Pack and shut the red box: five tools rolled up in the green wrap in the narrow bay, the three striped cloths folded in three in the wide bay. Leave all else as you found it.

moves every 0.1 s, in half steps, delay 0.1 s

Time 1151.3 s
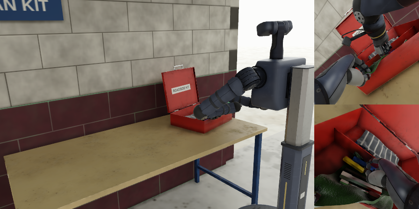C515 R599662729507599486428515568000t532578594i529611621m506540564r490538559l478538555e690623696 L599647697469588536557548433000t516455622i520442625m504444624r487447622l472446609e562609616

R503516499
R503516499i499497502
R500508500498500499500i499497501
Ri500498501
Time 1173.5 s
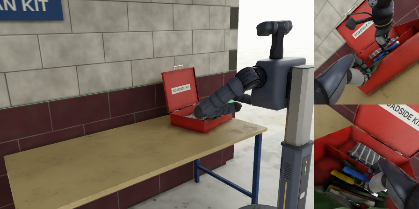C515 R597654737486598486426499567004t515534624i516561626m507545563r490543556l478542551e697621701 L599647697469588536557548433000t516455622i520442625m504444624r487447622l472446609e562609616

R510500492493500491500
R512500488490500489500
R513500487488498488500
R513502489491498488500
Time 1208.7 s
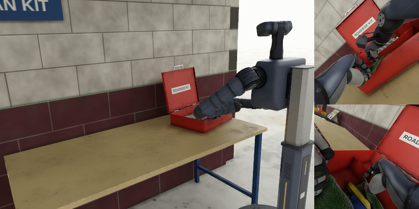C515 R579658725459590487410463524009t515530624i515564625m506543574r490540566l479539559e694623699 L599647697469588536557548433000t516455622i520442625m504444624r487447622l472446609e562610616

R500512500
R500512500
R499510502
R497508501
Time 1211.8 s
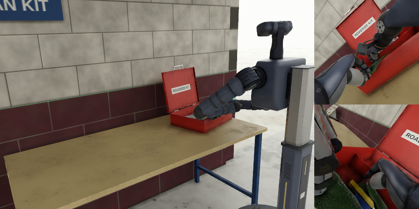C515 R578662724461592491410465525000t512542625i517550625m506543566r490541560l479540554e693624697 L599647697469588536557548433000t516455622i520442625m504444624r487447622l472446609e562610616

R503490499495500497500m500501498l500501498
R500486500495500497500m500501498r500501497
R500484500495498497500t504514495i502488495l500501499
R501486498495498497500t503509497i501492497m500501499r500501498
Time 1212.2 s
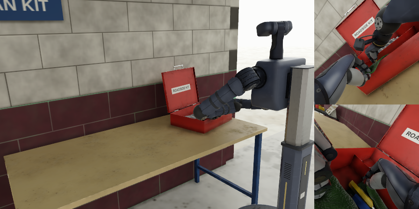C515 R579660724464592487409468526000t512542625i517551625m506544563r490542557l478541551e693623698 L599647697469588536557548433000t516455622i520442625m504444624r487447622l472446609e562610616

R501488498t503510497i501491497
R500490500498500499500t503512496i502488496
R500494500498500499500t503514495i502486495
Rt503511496i502490496m500500501r500500501
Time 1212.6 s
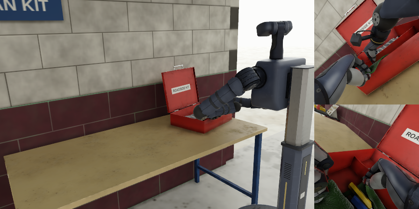C515 R579657723465593485408470527000t513542625i517551625m506545563r490543556l478542551e693622699 L599647697469588536557548433000t516455622i520442625m504444624r487447622l472446609e562610616

Rt503509497i501492497m500499502r500499502l501499502
Rt503502500i500501500m500499505r500499504l501498503
Rm500499507r500498505l501498505
Rt502503499m500499507r500499505l500499505
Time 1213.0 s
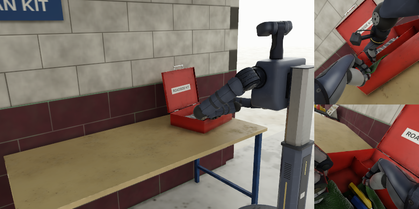C515 R579657723465593484408470527000t513539625i517550625m506544566r490542559l479540553e693622699 L599647697469588536557548433000t516455622i520442625m504444624r487447622l472446609e562610616

Rm500500505r500499505l500499504
Rm500500503l500500503
Rm500500502
Rr500500501l500500501
Rm500500501
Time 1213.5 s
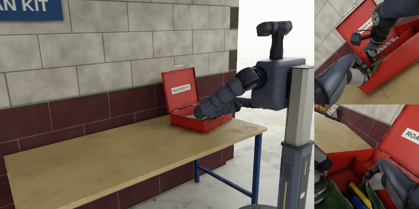C515 R579657723465593484408470527000t513539625i517550625m506543574r490540565l478539559e693622699 L599647697469588536557548433000t516455622i520442625m504444624r487447622l472446609e562610616

hold
Rt501503499
Ri500502500
hold
hold
hold
hold
hold
hold
hold
hold
hold
hold
hold
hold
Rt501503499
hold
hold
hold
hold
hold
hold
hold
hold
hold
hold
hold
hold
hold
hold
hold
hold
hold
hold
hold
hold
hold
hold
hold
hold
hold
hold
hold
hold
hold
hold
hold
hold
hold
hold
Ri500503500
hold
hold
hold
hold
hold
hold
hold
hold
hold
hold
hold
hold
Ri500502500
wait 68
Rt501504499
Ri500501500
hold
Rt501503499
Ri500502500
hold
hold
hold
hold
hold
Rm500500499
hold
hold
hold
hold
hold
hold
hold
hold
hold
hold
hold
hold
hold
hold
hold
hold
hold
hold
hold
hold
Rt501503499
hold
hold
hold
Rt501504499r500500499l500500499
Ri500502500
hold
hold
hold
Rt501503499
hold
hold
Rt501504499
Rm500500499
hold
Ri500502500
hold
hold
Rt501503499
hold
hold
Rt501504499i500502500
hold
Ri500502500
Ri500502500
Ri500502500
Ri500502500
hold
hold
hold
Rt501503499
hold
hold
Rt501504499i500502500
Ri500502500r500500499l501500499
Ri500502500m500500499
Ri500502500
hold
hold
Rt501503499
hold
hold
Rt501504499i500502500
Ri500502500
Ri500502500
Ri500502500
hold
hold
Rt501503499
hold
hold
Ri500502500
Rt501504499i500502500
Ri500502500
Ri500502500
Ri500502500
Ri500502500
hold
hold
hold
hold
hold
hold
hold
Rt501503499
Ri500503500
hold
Ri500502500
Ri500502500m500500499r499501499
Ri500502500
Ri500502500r500500499l500501499
Ri500502500
Ri500502500
Ri500502500
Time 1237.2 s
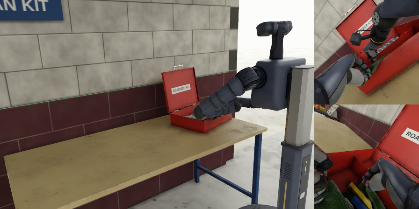C515 R579657723465593484408470527000t514539624i519549625m506543571r490541563l479540557e693622699 L599647697469588536557548433000t516455622i520442625m504444624r487447622l472446609e562610616

Ri500502500
Ri500502500
Ri500502500
Ri500502500
Ri500502500
hold
hold
hold
hold
hold
hold
hold
hold
hold
hold
hold
hold
hold
hold
hold
hold
hold
hold
hold
hold
hold
hold
hold
hold
hold
hold
hold
hold
hold
Ri500503500
Ri500503500
Ri500502500
Ri500502500
hold
hold
hold
hold
hold
hold
hold
hold
hold
hold
hold
hold
hold
hold
hold
hold
hold
hold
hold
hold
hold
hold
hold
hold
hold
hold
hold
hold
hold
hold
hold
hold
hold
hold
hold
hold
hold
hold
hold
hold
hold
hold
hold
hold
hold
hold
hold
hold
hold
hold
hold
Ri500503500
Ri500503500
Ri500503500
Ri500502500
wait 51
R502498501503492499500t500501499i500504501
R502496501507484497500t500491500i499514502m500500502r500500502l500499501
R502494501509478496500t500480500i499521502m500500503l500499503
R500494500509474496500t500479500i497526501m500500503r500500502
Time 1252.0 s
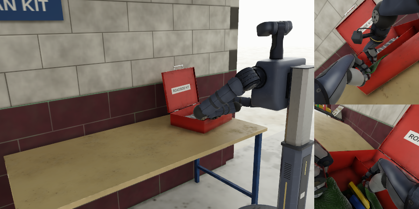C515 R579657723468593485406471518000t513534624i518555627m506543572r490540564l479539557e692620701 L599647697469588536557548433000t516455622i520442625m504444624r487447622l472446609e562610616

R501494503511472497500t500487500i497520499r500500502
R500494500512472495500t501495500i498508498
R500494500512472495500t501499500
R502492501512472495500t501501500
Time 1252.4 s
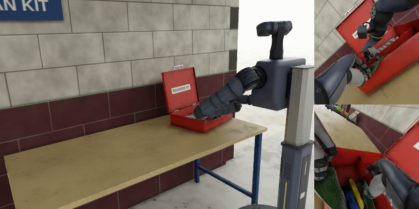C515 R580656724474596487404473496028t514517624i516577626m506543574r490540566l479539560e689616705 L599647697469588536557548433000t516455622i520442625m504444624r487447622l472446609e562610616

R502494501512472495500i500499500
R500494500512472495500
R500494500511472497500
R500494500512472495500t500501500
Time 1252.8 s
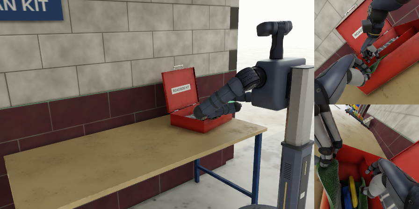C515 R580654724479597491406477473027t514518624i516576626m506543574r490540566l479539560e685612707 L599647697469588536557548433000t516455622i520442625m504444624r487447622l472446609e562610616

R501498498516476496500
R499498497522482499500i499499499
R499502497526484499500
R498500499526484499500i500499500
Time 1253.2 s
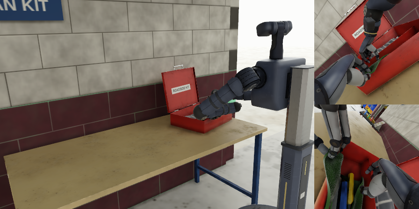C515 R580654724482598501412484455025t514519624i515575625m506543574r490540566l479539560e682608709 L599647697469588536557548433000t516455622i520442625m504444624r487447622l472446609e562610616

R498500496526484499500
R498502496526484499500
R498502496526484499500
R498502499525484501500
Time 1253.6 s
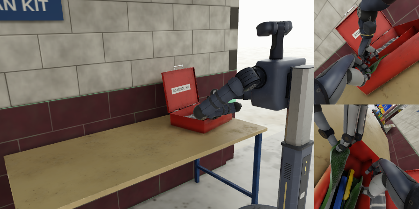C515 R579654724482597519418495443025t514519624i515574625m506543574r490540566l479539560e682607710 L599647697469588536557548433000t516455622i520442625m504444624r487447622l472446609e562610616

R499502497525484501500
R499502497526484499500
R499502497526484499500
R499504497526484499500
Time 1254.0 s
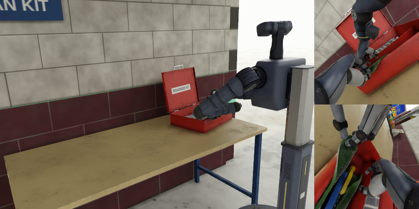C515 R579655725478591535426508433025t514519624i515574625m506543574r490540566l479539560e682607710 L599647697469588536557548433000t516455622i520442625m504444624r487447622l472446609e562610616

R499504497526482499500
R499502497526482499500
R498502499523486500500e503492507
R498502499521488501500
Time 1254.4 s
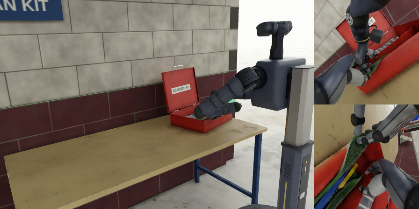C515 R579655725473583549435522427025t514519624i515574625m506543574r490540566l479539560e683607711 L599647697469588536557548433000t516455622i520442625m504444624r487447622l472446609e562610616

R499502497514490499500
R501502498510494499500
hold
hold
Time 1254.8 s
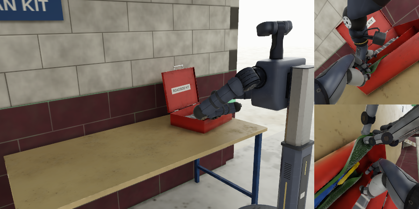C515 R578655725471578555439530426025t514519624i515574625m506543574r490540566l479539560e683606712 L599647697469588536557548433000t516455622i520442625m504444624r487447622l472446609e562610616

hold
R501504498500496500500t501504500i500496500
R499506497500492500500
R499510497500490500500t501501500i500498500
R500512496500488500500t500506499i500493498m500500499r500500499l500500499
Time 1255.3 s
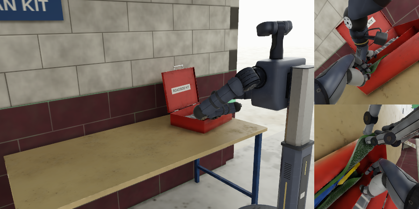C515 R578656724469578555442530424021t515521624i515571626m506543574r490540566l479539560e683606712 L599647697469588536557548433000t516455622i520442625m504444624r487447622l472446609e562610616

R500514496500486500500t500501500i500498500m500500501r499500500l501500500
R500512496502486501500t500506499i500493499m500500499r500500499l500500499
R499512497503486499500t500498501i500502501m500500501r500500501l500500501
R501514498501488498500t500499501i500503501
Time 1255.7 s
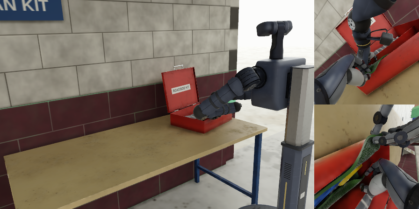C515 R578659723463577552449530419015t515525624i515567625m506543574r490540565l479539559e683606711 L599647697469588536557548433000t516455622i520442625m504444624r487447622l472446609e562610616

R498512499500490500500
R499512502500490500500
R500510504501492498500
R500508507
